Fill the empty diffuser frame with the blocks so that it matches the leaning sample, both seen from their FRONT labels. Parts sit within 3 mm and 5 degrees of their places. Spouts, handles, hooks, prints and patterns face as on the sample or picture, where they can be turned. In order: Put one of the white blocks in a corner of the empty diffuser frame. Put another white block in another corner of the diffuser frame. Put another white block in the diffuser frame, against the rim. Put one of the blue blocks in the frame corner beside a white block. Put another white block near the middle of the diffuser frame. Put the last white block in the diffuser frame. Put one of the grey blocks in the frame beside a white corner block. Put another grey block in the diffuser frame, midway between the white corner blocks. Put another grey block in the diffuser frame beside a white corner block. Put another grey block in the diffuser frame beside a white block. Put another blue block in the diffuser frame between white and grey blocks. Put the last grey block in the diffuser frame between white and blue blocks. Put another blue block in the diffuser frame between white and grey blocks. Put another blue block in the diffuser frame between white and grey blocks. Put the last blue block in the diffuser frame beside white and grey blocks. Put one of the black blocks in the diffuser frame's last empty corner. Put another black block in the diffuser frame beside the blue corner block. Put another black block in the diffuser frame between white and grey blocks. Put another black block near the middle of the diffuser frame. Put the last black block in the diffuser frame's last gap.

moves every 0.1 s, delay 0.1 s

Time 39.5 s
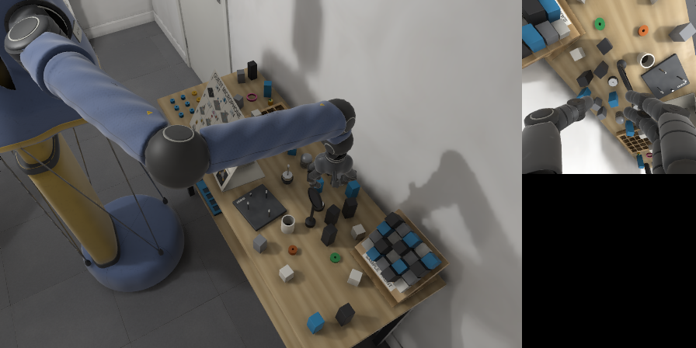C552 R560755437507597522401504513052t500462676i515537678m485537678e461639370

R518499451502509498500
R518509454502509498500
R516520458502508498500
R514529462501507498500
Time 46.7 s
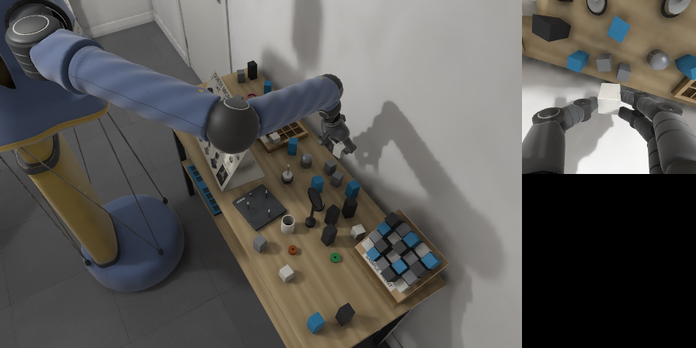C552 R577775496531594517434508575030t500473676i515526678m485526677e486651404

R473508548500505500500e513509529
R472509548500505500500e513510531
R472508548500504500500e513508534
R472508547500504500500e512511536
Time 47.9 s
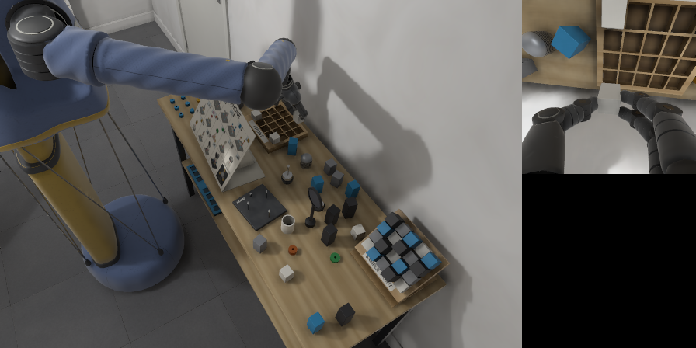C552 R543791557534594510452508588030t500473676i515526678m485526677e500664451

R493503511e501504511
hold
R499497500
hold
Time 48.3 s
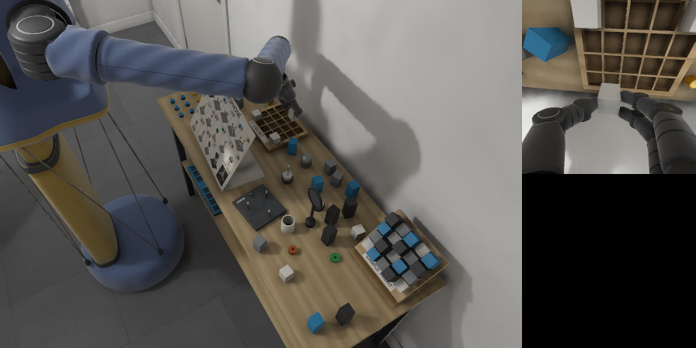C552 R540794563534594509454508588030t500473676i515526678m485526677e500666457

R499500501
R499505500
R499510500
R500513500
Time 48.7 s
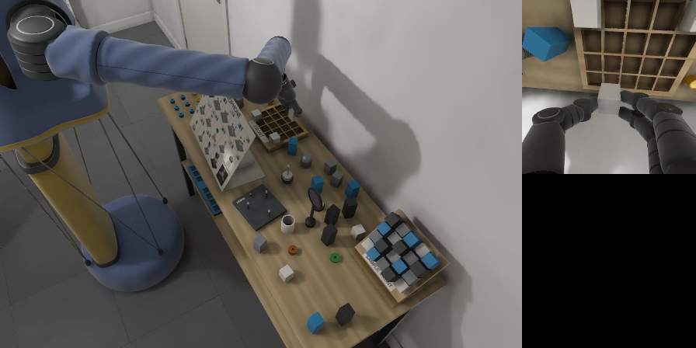C552 R540795563534594509454508588030t500473676i515526678m485526677e500667458

R499515500
R498514501
R498511501500501499500
R498508500
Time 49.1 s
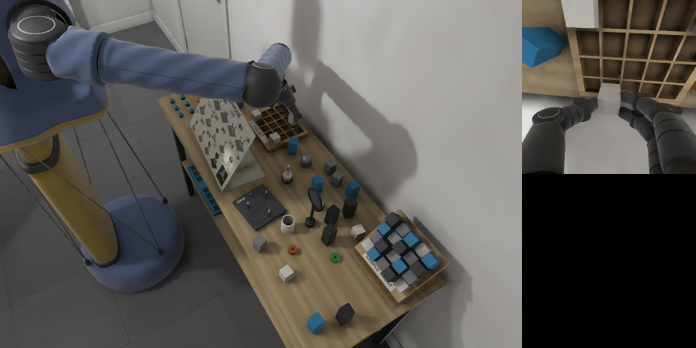C552 R540802563534594509454508588030t500473676i515526678m485526677e500671459

R498507500
R499506501
R499506501
R499504500
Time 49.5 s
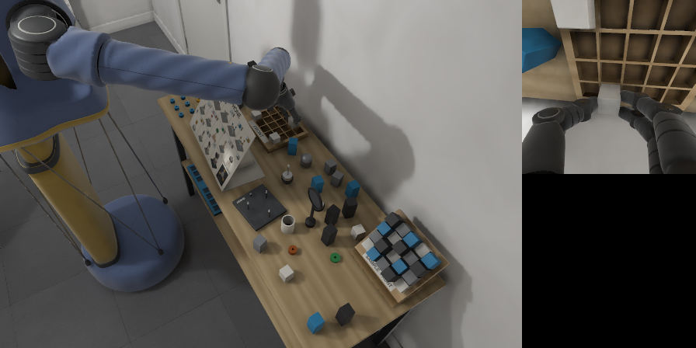C552 R540806563534593509455508589030t500473676i515526678m485526677e499674460

R499503500
hold
hold
hold
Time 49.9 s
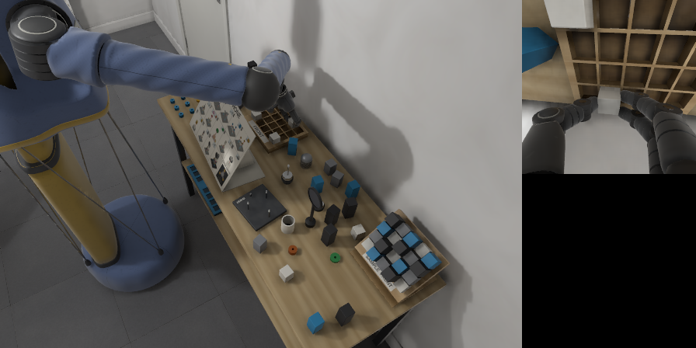C552 R540808563534593509455508589030t500473676i515526678m485526677e499675460

hold
hold
R498499500
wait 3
Rt500511496i500490497m500490497
Rt500499500i500499500m500499500
Rt500499500i500501500m500501500
Rt500498500i500503500m500503500
Rt500498500i500503500m500503500
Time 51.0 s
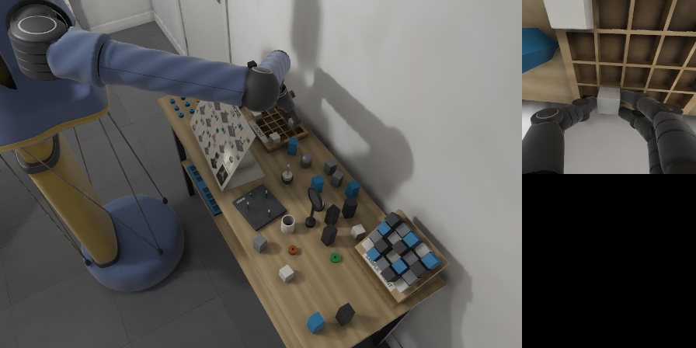C552 R540808563534593509455508589034t500471676i515527678m485527678e499675460

hold
hold
Ri500502500m500502500
R499492500t500494500i500507500m500507500e501494500
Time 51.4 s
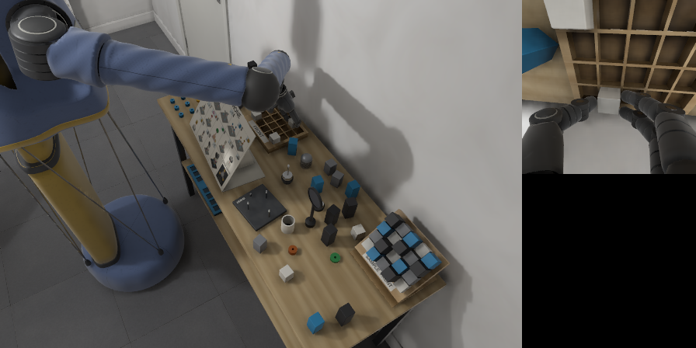C552 R540808563534593509455508589038t500469676i515529678m485529678e499675460

R499481500
R499471496500502502500t500494500
R498467488499506504500
R498472479499511506500
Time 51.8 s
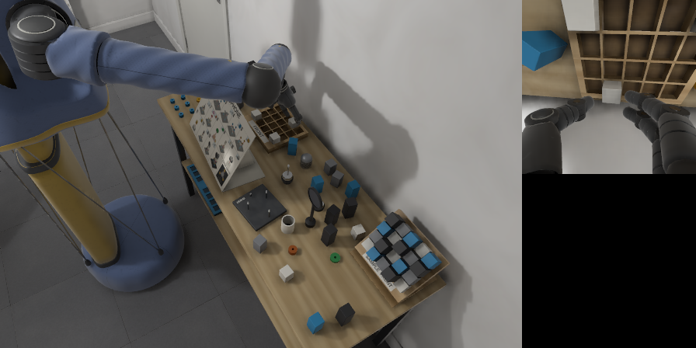C552 R540799561533594508457507590050t500463676i515536678m485536678e500671458

R497482473499514508500
R497490470498516510500e499496488
R498493469499516510500e499497489
R498496469500516510500
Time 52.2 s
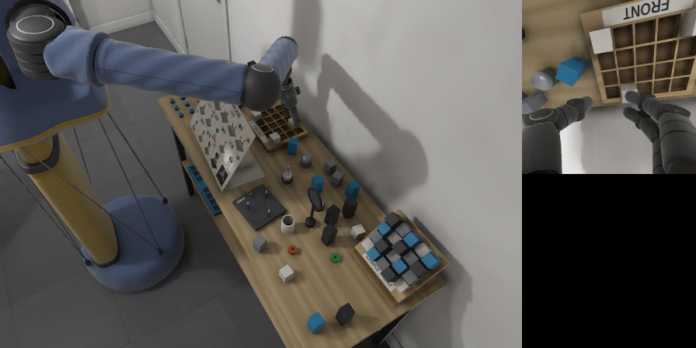C552 R539792549522598501476504597052t500462676i515536678m485536678e500667451

R497500469500516510500
R497501469501516510500
R497502471501515509500
R498501475501513507500
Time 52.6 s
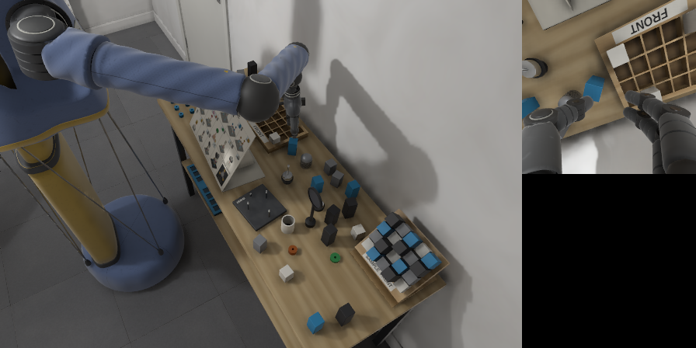C552 R538793534507600499500501600052t500462676i515536678m485536678e498667442

R498500482501510506500
R498500488501506504500
hold
hold
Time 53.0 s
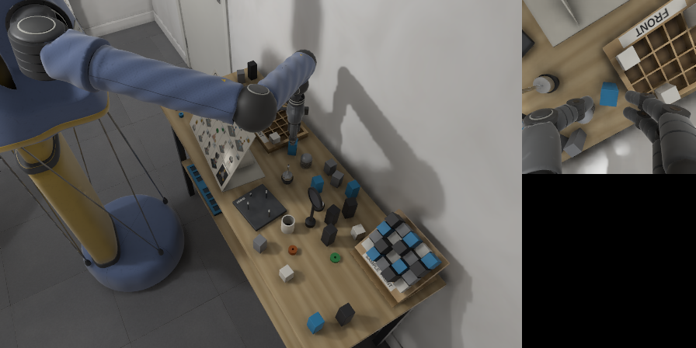C552 R537794527500600501513499599052t500462676i515536678m485536678e496669435

hold
hold
R500510500500503500500e500504504
R502520499500506500500t500503500i500497500m500497500
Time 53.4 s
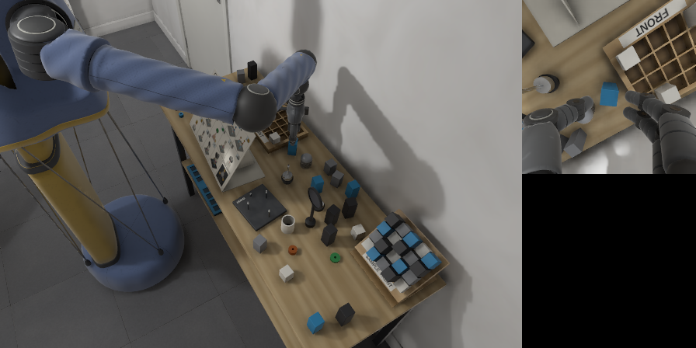C552 R537794527500600501513499599052t500462676i515536678m485536678e496669435

R501520500t500505499i500496499m500496499
R499514501t500502500i500498500m500498500
R498509501t500506499i500495499m500495499
R499504500t500513497i500490498m500490498
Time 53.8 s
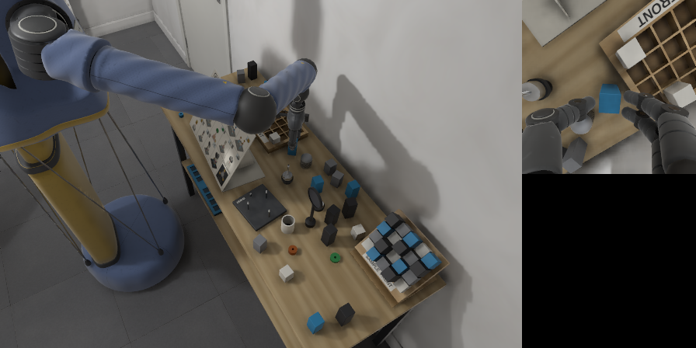C552 R538803527499600501518500598046t500465676i515533677m485533677e496673437

R499501500t500502500i500498500m500498500
Rt500495501i500503501m500503501
Rt500492503i500506502m500506502
Rt500506499i500495499m500496499
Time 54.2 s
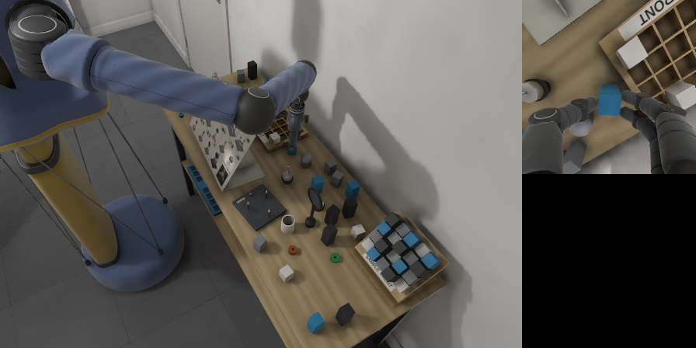C552 R538804527500600501518499598041t500468676i515531677m485531677e496674437

Rt500519495i500486497m500486497
Rt500505500i500495500m500496500
Rt500498501i500501501m500501501
Rt500507498i500494499m500495499
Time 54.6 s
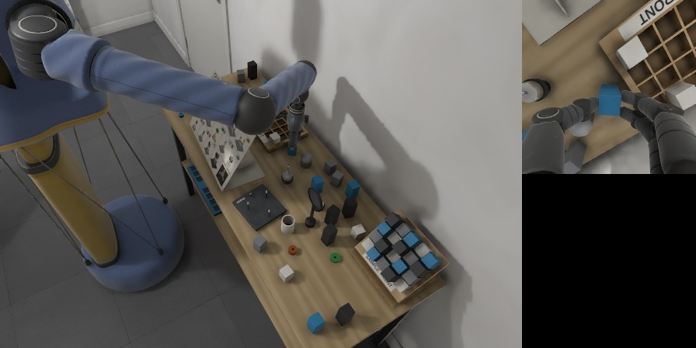C552 R538804527500600501518499598033t500472676i515528678m485528677e496674437

Rt500518494i500487496m500487496
Rt500523491i500483494m500483494
Rt500521492m500484495
R499493501t500522492i500482494m500482495
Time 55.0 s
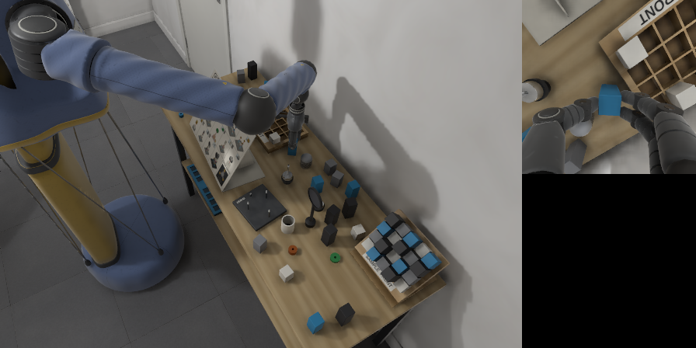C552 R538804527500600501518499598030t500474675i515527677m485527677e496674437

R499484502t500521492
R500476505500496500500
R502471511500491500500
R503473518500487500500
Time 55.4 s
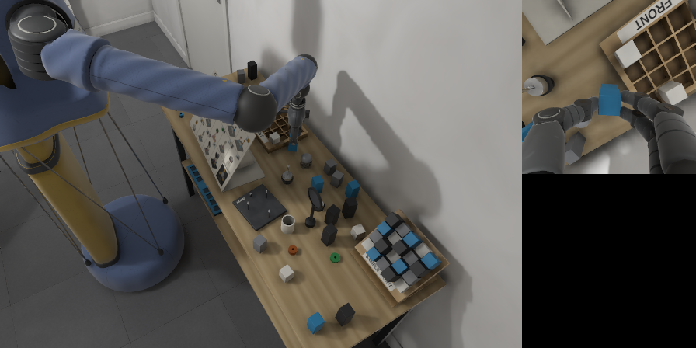C552 R539797528500600501514499599030t500474675i515527677m485527677e496671437

R505478523500485500500
R505483524499483500500e506487525
R506486524499482499500
R506488524500482499500
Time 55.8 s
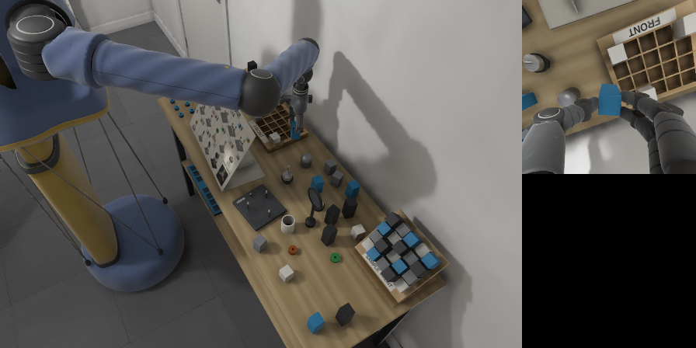C552 R541788538500600501489499599030t500474675i515527677m485527677e499665445

R505489524500483500500
R505492522500484500500
R504497522500484500500
R504501518500487499500
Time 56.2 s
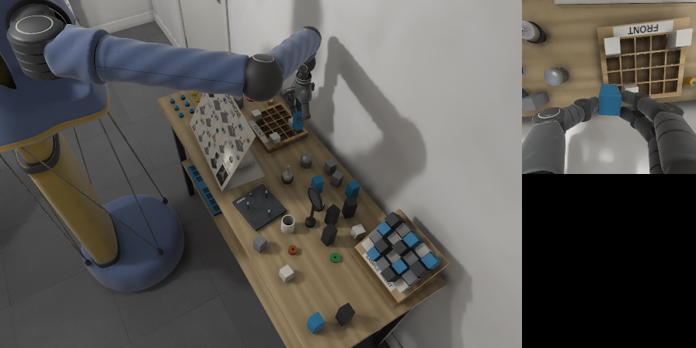C552 R544785548500600501464499593030t500474675i515527677m485527677e501662455

R503502514500490499500
R500502509500494499500
hold
hold
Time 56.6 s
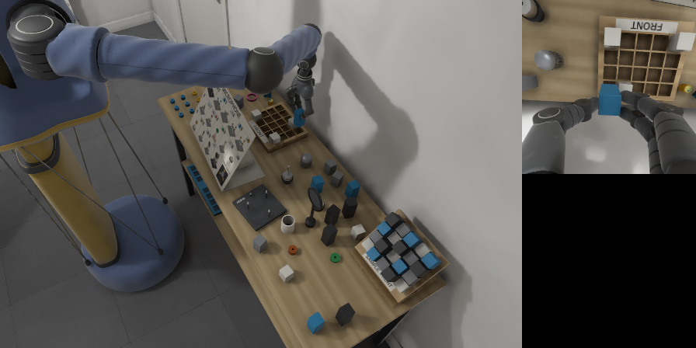C552 R546787554500600501452500588030t500474675i515527677m485527677e501662462

R499498500500500500500
hold
hold
R499504501
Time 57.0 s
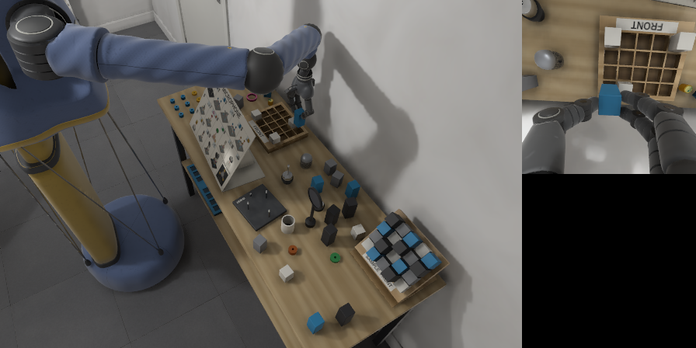C552 R546787554500600501452500588030t500474675i515527677m485527677e501662462

R499511502
R499519502
R499524501501500500500e499514509
R498518500e500511508
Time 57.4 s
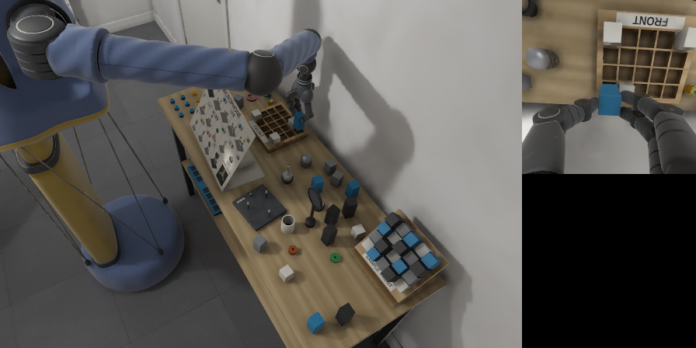C552 R546794554500600501452499588030t500474675i515527677m485527677e501665464

R498509500
R498506500500500500500
R498507500
R498510501
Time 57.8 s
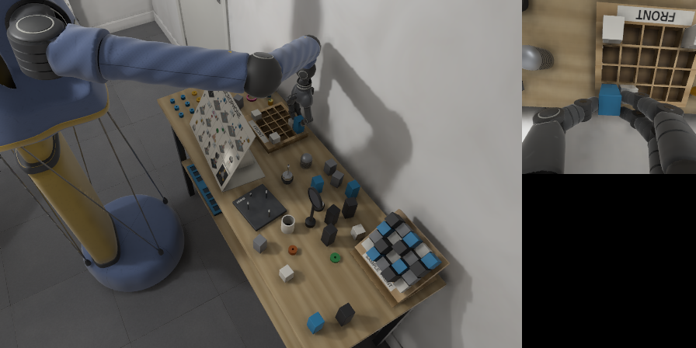C552 R546798554500600501452499588030t500474675i515527677m485527677e501667465

R499506501
R499501501
hold
hold
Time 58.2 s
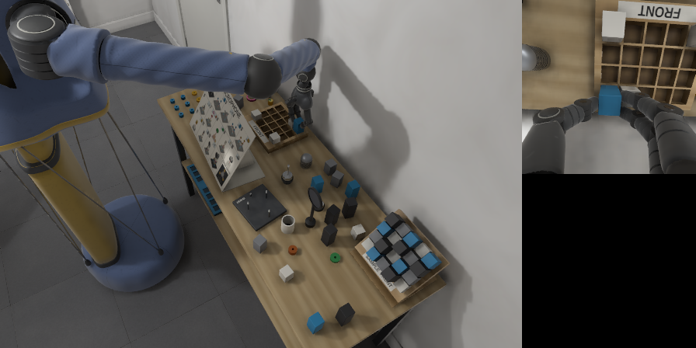C552 R546801554499600501452499588030t500474675i515527677m485527677e500669466

Rt500511497i500491498m500491498
Rt500500499i500499500m500499500
Rt500499500i500501500m500501500
Rt500498500i500503500m500503500
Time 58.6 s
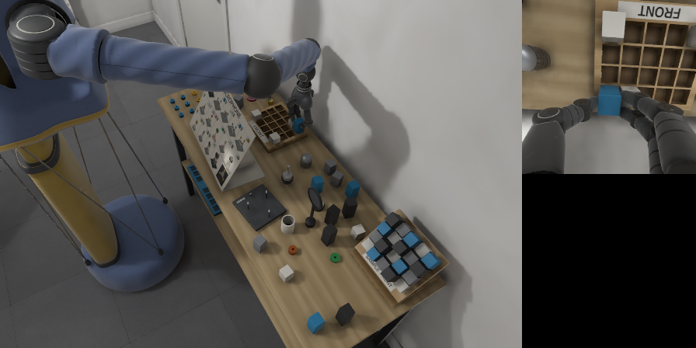C552 R546801554499600501452499588032t500472676i515527677m485527678e500670466

Rt500499500i500503500m500503500
hold
R498498500t500499500
hold
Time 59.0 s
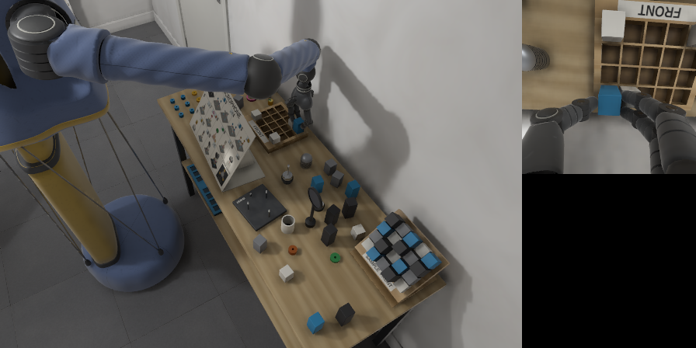C552 R546801554499600501452499588037t500471676i515530678m485530678e500670466

R499492500t500494500i500505500m500506500
R499481500t500493500i500506500
R502473492500503500500t500493500
R507471478500508499500t500496501
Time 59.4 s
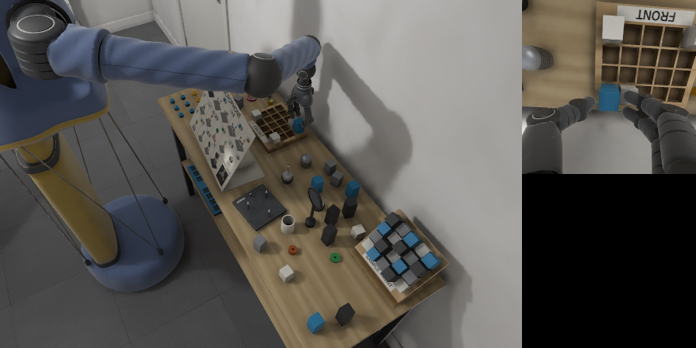C552 R546796554500600501452499588047t500465676i515534678m485535678e501668465

R511477466500513499500m500501500
R515486457500517499500e497495467
R516494453501518499500e496499465
R517496453500518499500e494502466
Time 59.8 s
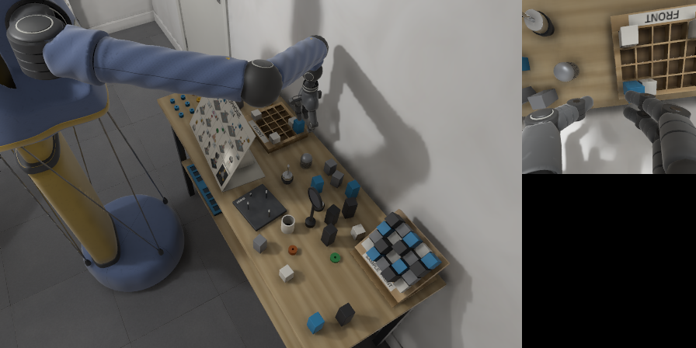C552 R552788537502600502472499596051t500462677i515536678m485536678e500663451

R516497453500518499500e494503469
R516497453500518499500e494502471
R516497453500518498500
R516497453499518498500
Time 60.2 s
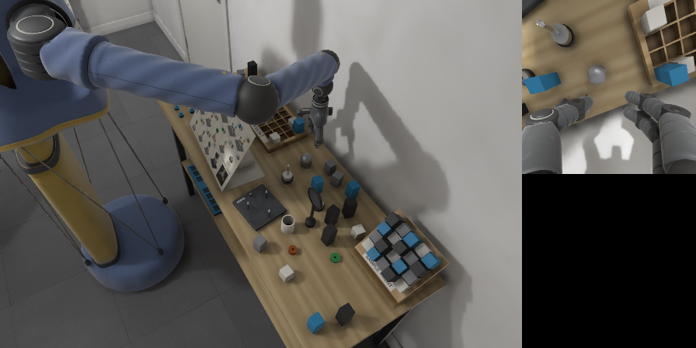C552 R560788516504600502500498600051t500462677i515536678m485536678e497663435

R516497453499518498500
R517497453499518498500
R517497452499518499500e492501480
R516497454500518499500e494499483
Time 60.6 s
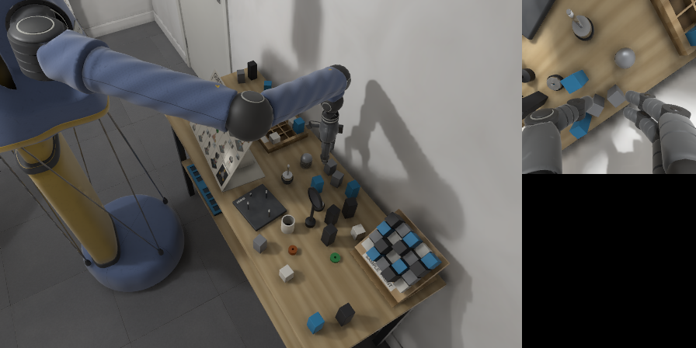C552 R568787494506600499528499596051t500462677i515536678m485536678e493664422

R516497454499519498500
R516498453498518498500
R517497453499518499500
R516497453499518499500
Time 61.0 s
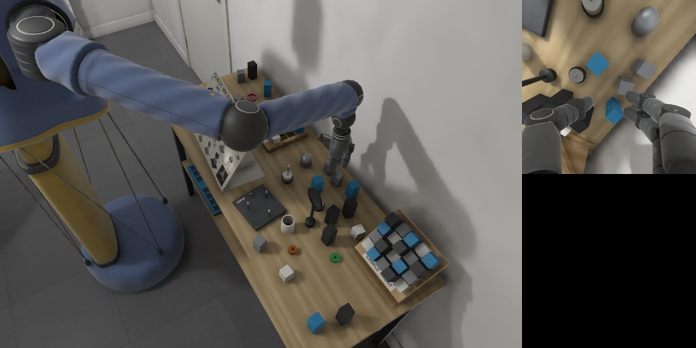C552 R576787473507600496553499585051t500462677i515536678m485536678e490663414

R516497453498518498500e498502495
R516496454498518498500e498501497
R517495454498518498500e499503500
R517497453498518499500e501505505
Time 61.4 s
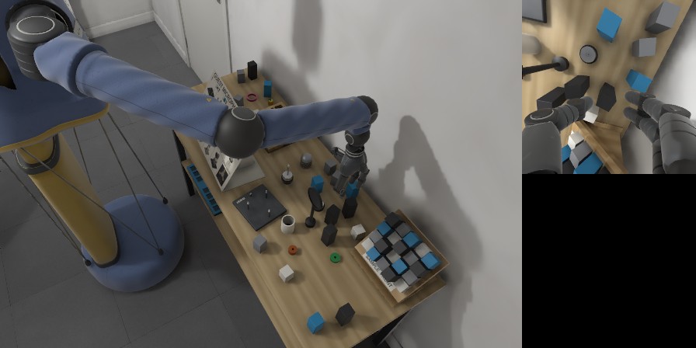C552 R584786452507599493575499566051t500462677i515536678m485536678e488664409

R516500453498518499500e504508509
R516502454498518499500e506510514
R513512462498515499500
R508528477499509499500
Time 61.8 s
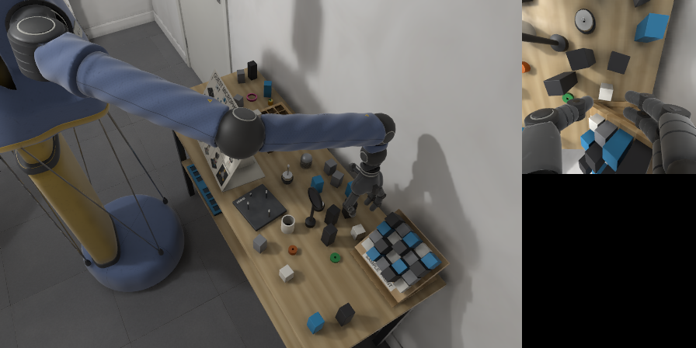C552 R592787431505599489590500543051t500462677i515536678m485536678e488665410

R503535490499504499500
R499531498
R498519502
R497507501
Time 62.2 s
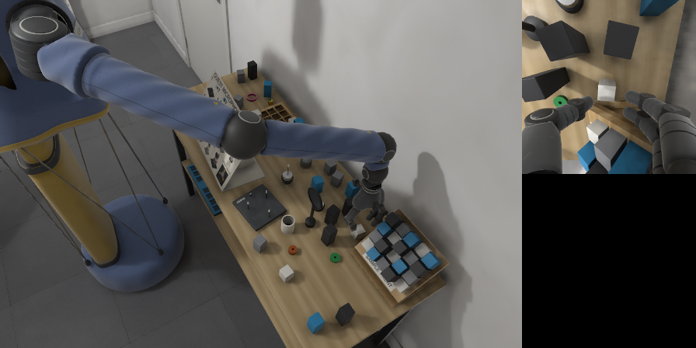C552 R594802426504599488593501537051t500462677i515536678m485536678e490674417

hold
hold
hold
R498498502
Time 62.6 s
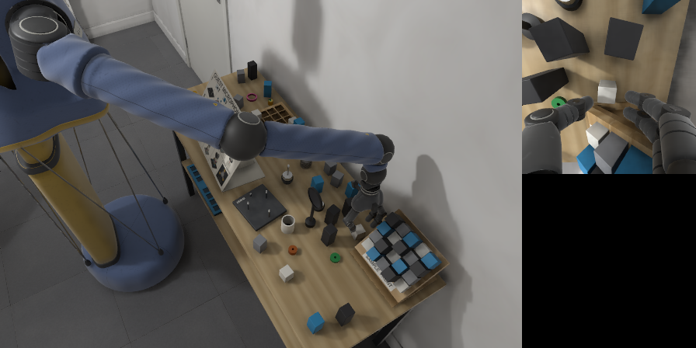C552 R593803426505599488593500538051t500462677i515536678m485536678e490675417

R498499502
R495506500500501500500
R493513499500502500500t500503500i500498500m500497500
R494515500t500505499i500497500m500496500
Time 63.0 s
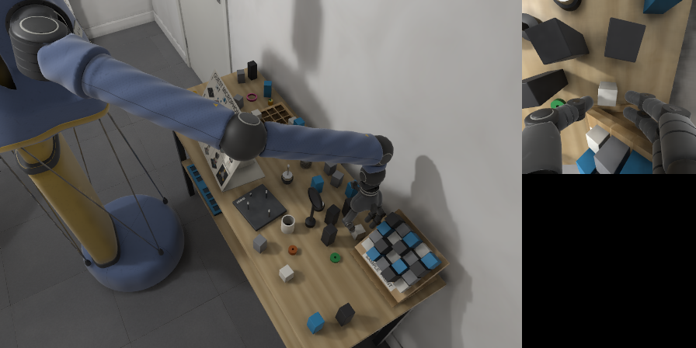C552 R593805426505599488593500537051t500462677i515536678m485536678e490676417

R497512501500501499500t500502500m500498500
R498508501t500506498i500496499m500496499
R498504501t500499500i500500501m500500501
hold
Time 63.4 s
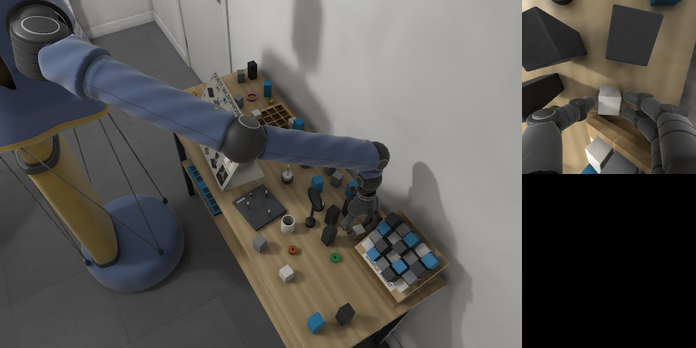C552 R592811426505599488594500535043t500467676i515532677m485532677e489680419

R498498501i500501501m500501501
Rt500503501i500496500m500496500
Ri500494500m500494500
Rm500494500
Rt500505500i500495500m500494500
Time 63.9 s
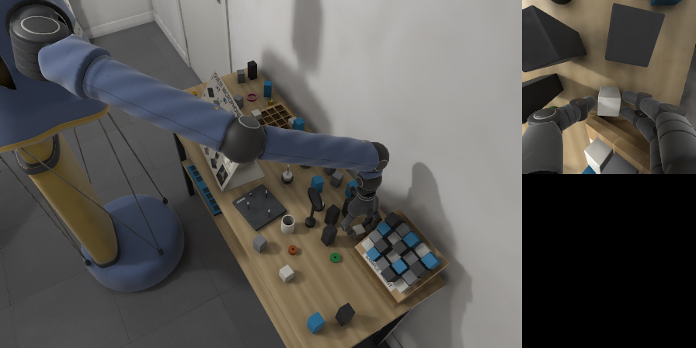C552 R592811426505599488594499535040t500468677i515531678m485530678e489680419

Rt500505500i500494500m500494500
Rt500505500m500494500
Rt500504499i500497499m500496499
Rt500514495i500490496m500489496
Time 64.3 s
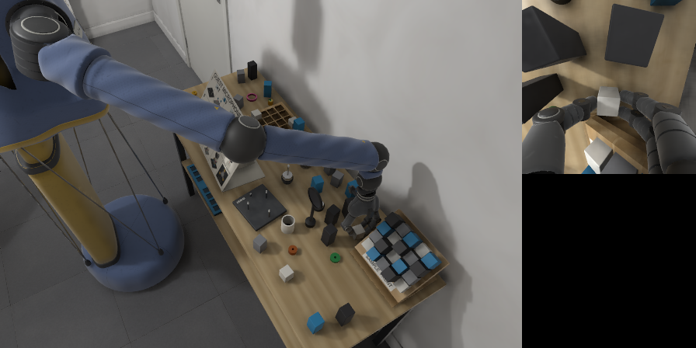C552 R592811426505599488593499535033t500471677i515526679m485525679e489680419

Rt500523491i500484494m500483493
Rt500525490i500482494m500481493
R498496501t500525490i500481494m500480493
R498488501
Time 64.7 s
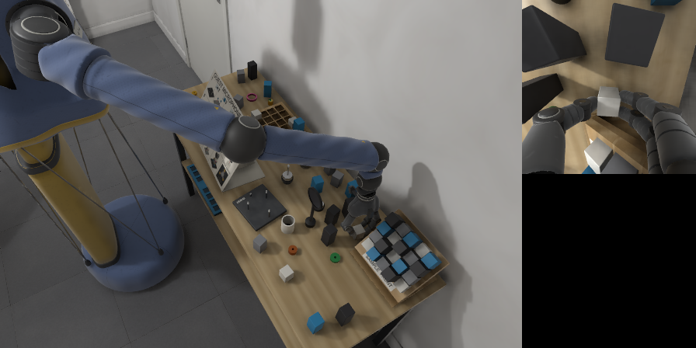C552 R592811426505599488593499535030t500473676i515525678m485525678e489680419

R498478500
R498467501e504484499
R497458502500499501500
R496451508500497501500
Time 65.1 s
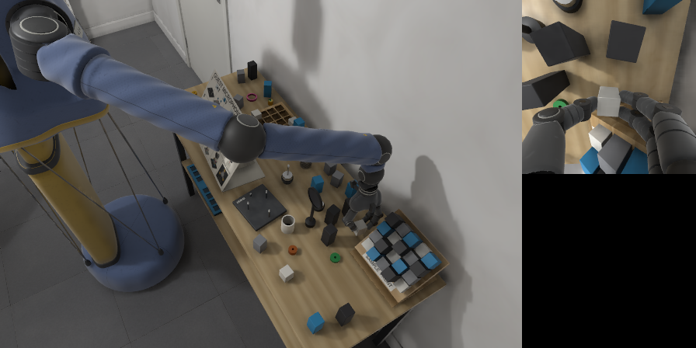C552 R592801427506599488593499536030t500473676i515525678m485525678e489675415

R494453515500495500500
R492465530500491500500
R488479543500487501500
R486490550500484501500
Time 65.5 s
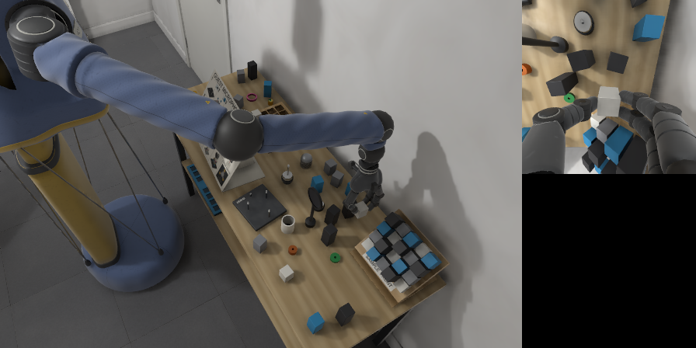C552 R590784436507599488589499546030t500473676i515525678m485525678e487665408

R484495551500484500500e506497511
R482496549500484500500e505497510
R480496548500483500500e505500510
R478498547500483501500e504502511
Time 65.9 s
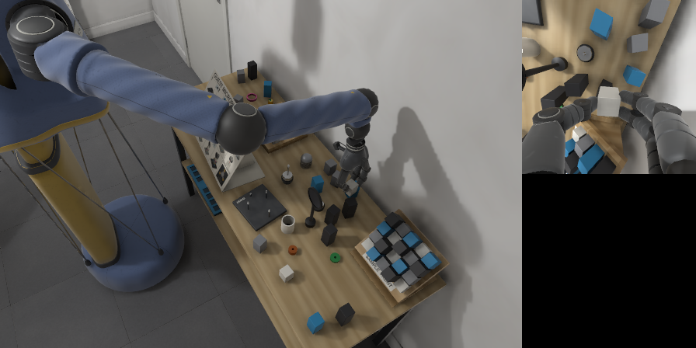C552 R583782458510599490574499567030t500473676i515525678m485525678e489662410

R477498547501484501500e505501512
R476498547501484500500e504501510
R474499547500484500500e504502511
R472498546500484500500e504502511
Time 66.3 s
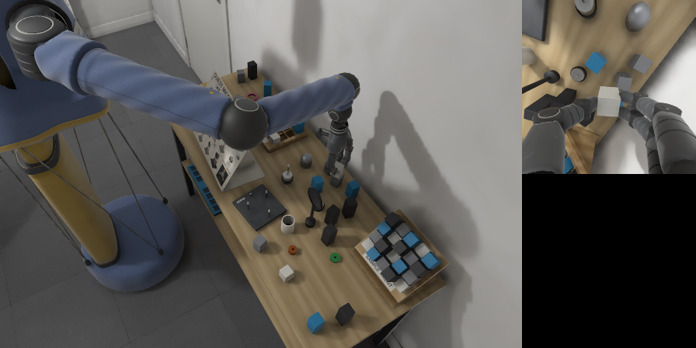C552 R573782479512599493555499583030t500473676i515525678m485525678e490661413

R472498544501484500500e505502512
R470498543501484501500
R469498543500483501500
R469498542500483500500
